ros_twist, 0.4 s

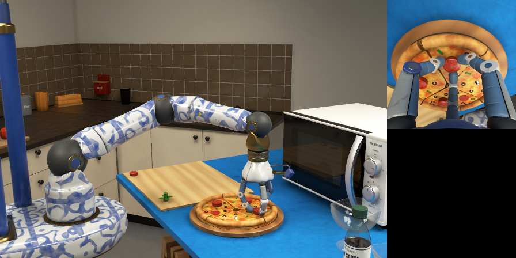R 555 -227 40, 1 0 -100, -97 -26 -1, 27, tips 0 -22 147, 21 7 146, -14 13 146. Base. Camera -159 -1321 579, 41 88 -22, 90 -43 -2

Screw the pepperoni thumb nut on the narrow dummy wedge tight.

twist: {linear: {x: -0.002, y: -0.001, z: 0.023}, angular: {x: 0.00, y: 0.00, z: 0.00}}
gripper: {position: 0.033}
thumb: {thumb_x: 0.000, thumb_y: -0.015, thumb_z: 0.003}
index: {index_x: 0.019, index_y: 0.006, index_z: 0.004}
middle: {middle_x: -0.013, middle_y: 0.016, middle_z: 0.004}
cmd_vel: {linear: {x: 0.000, y: 0.000}, angular: {z: 0.000}}
